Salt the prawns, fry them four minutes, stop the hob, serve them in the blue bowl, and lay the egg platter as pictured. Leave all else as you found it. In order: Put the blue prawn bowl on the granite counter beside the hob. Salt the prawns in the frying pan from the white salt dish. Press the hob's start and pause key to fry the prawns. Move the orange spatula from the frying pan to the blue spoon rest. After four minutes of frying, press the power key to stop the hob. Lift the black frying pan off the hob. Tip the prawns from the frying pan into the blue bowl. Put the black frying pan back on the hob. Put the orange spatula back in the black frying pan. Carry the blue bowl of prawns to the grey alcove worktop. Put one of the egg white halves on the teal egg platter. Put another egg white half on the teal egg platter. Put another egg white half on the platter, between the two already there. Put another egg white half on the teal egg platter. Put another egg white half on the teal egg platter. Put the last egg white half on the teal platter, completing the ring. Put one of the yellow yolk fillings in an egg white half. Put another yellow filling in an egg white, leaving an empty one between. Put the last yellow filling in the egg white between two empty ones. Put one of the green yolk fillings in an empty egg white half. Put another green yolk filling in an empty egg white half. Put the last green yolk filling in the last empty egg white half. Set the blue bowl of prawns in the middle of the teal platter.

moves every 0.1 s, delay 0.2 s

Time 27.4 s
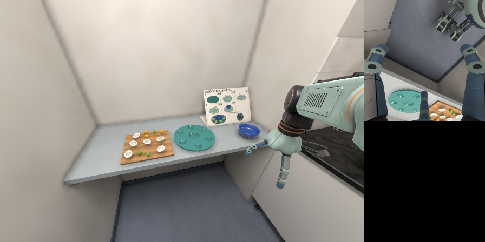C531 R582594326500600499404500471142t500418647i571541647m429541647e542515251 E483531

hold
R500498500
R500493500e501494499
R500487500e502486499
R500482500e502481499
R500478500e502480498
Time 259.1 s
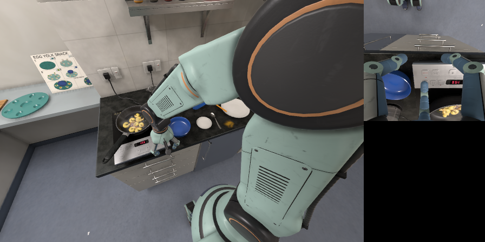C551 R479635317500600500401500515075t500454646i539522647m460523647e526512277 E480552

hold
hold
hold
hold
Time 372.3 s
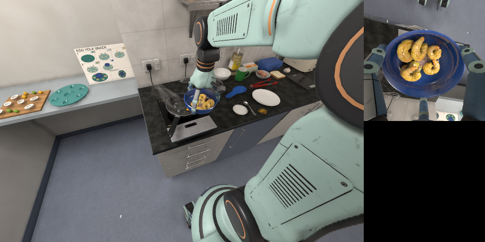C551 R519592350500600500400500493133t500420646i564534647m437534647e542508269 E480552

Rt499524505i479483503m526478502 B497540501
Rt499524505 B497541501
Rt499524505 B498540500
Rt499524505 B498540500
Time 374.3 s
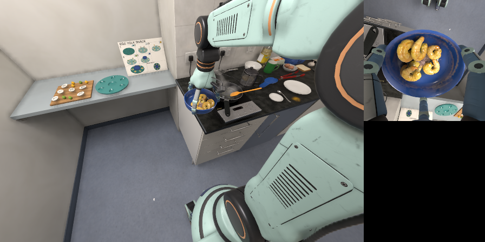C551 R519592350500600500400500493133t500420646i564533647m437533647e540508268 E480552

Rt498525505 B498529501
Rt498525505 B498528501
Rt498525505 B498526500
Rt498525505 B498525500
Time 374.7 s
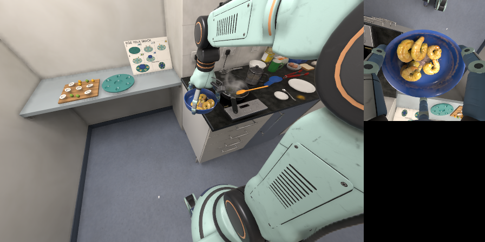C551 R519592350500600500400500493133t500420646i564534647m437533647e542508269 E480552

Rt498525505i482484503m525476502 B498523500
Rt498525505 B499522500
Rt498525505 B499520500
Rt498525506 B499519501
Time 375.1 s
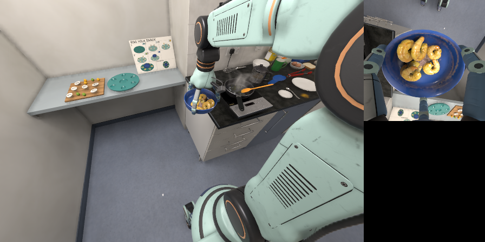C551 R519592350500600500400500493133t500420646i564534647m437533647e541508269 E480552

Rt498525505 B499517501
Rt498525505 B499516500
Rt498526506 B499514500
Rt498526506 B499512500
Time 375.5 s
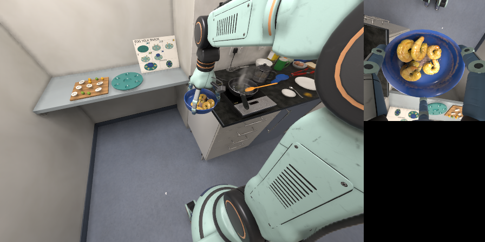C551 R519592350500600500400500493133t500420646i564533647m437533647e542508269 E480552

Rt498526505 B499510500
Rt498526505i483485503 B499508500
Rt498526505 B500507500
Rt498526505 B500506500
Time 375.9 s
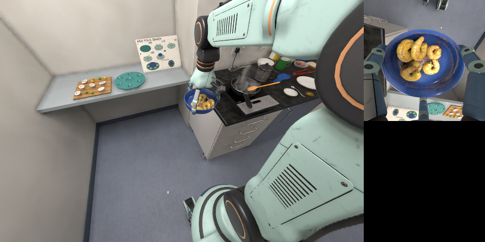C551 R519592350500600500400500493133t500420646i564533647m437533647e542508269 E480552

Rt498526505
Rt498526505 B500501500
Rt498526505 B501501500
Rt498526505m524476501 B505503500
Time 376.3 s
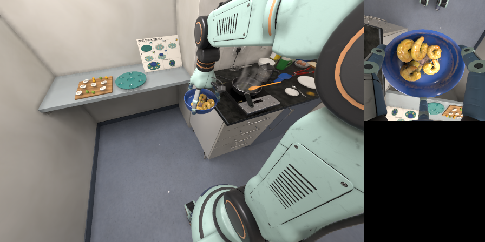C551 R519592350500600500400500493133t500420646i564533647m437533647e542508269 E480552

Rt498526505i483486503 B510505500
Rt498526505 B515508500
Rt498526506 B520510500
Rt498526506 B524512500
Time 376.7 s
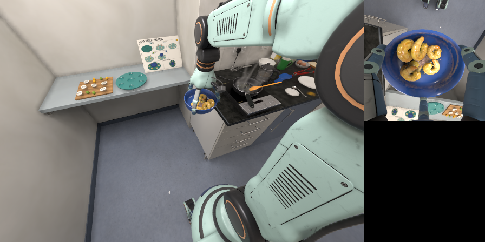C551 R519592350500600500400500493133t500420646i564533647m437533647e541508270 E480552

Rt498527506 B528514500
Rt498527506i484486503 B533517500
Rt498527506 B537519500
Rt498527506 B540520500
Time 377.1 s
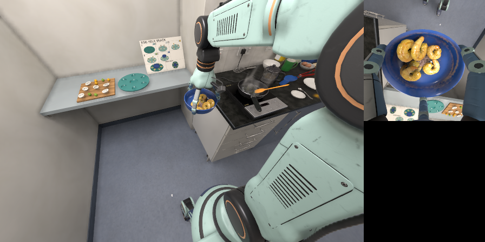C551 R519592350500600500400500493133t500419646i564533647m437533647e540508270 E480552

Rt498527506 B543522500
Rt498527506 B548524500
Rt498527506 B551525500
Rt498528506 B554527499
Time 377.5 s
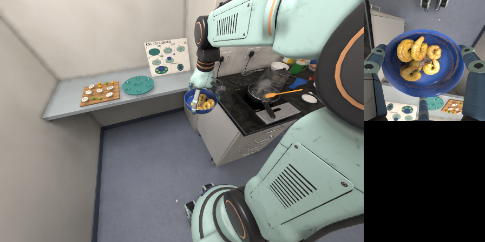C551 R519592350500600500400500493133t500419646i564533647m437533647e541508269 E480552

Rt498528506 B556528499
Rt498528506 B558529500
Rt498528506 B561531500
Rt498528506 B562531500
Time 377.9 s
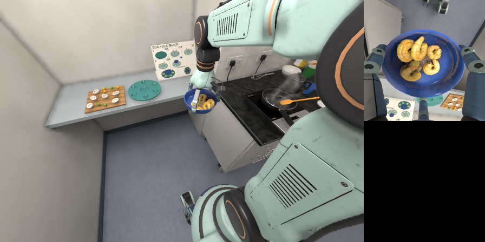C552 R519592350500600500400500493133t500420646i564533647m437533647e542508269 E480552

Rt498528506 B564532500
Rt498528506 B564532500
Rt498528506 B565532499
Rt498528506i485485503 B565532499
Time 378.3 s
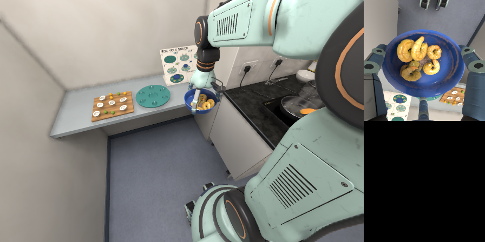C552 R519592350500600500400500493133t500420646i564533647m437533647e542508269 E480552

Rt498528506 B566533500
Rt498528506 B564533500
Rt498528506 B565533500
Rt498528506 B563532500
